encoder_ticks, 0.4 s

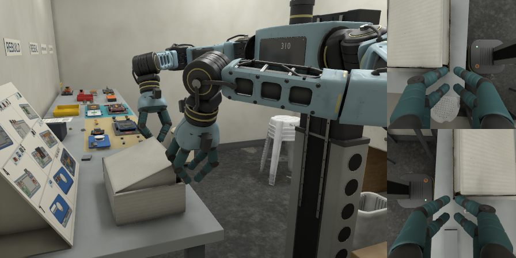R joints 83 51 -88 109 97 -69 56, 455 -105 923, 0 38 -93, 100 0 0, 8, tips 19 -10 131, 19 14 131, -19 12 131, -19 -11 131. L joints 66 57 -68 109 93 -79 48, 456 160 924, 0 -38 -93, -100 0 0, 9, tips 19 11 131, 19 -14 131, -19 -11 131, -19 11 131. Torso joints 673. Base. Camera 669 689 1166, -37 -89 -26, -92 38 0
2995,2628,1048,3286,3151,1258,2682,8,19,-10,131,19,14,131,-19,12,131,-19,-11,131,2803,2698,1279,3289,3108,1145,2594,9,19,11,131,19,-14,131,-19,-11,131,-19,11,131,673,0,0,2048

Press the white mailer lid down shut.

3017,2514,1097,3137,3263,1190,2668,0,19,-5,131,19,5,131,-19,6,132,-19,-5,131,2866,2576,1295,3151,3193,1070,2612,0,19,4,131,19,-6,131,-19,-5,131,-19,5,131,674,0,0,2048
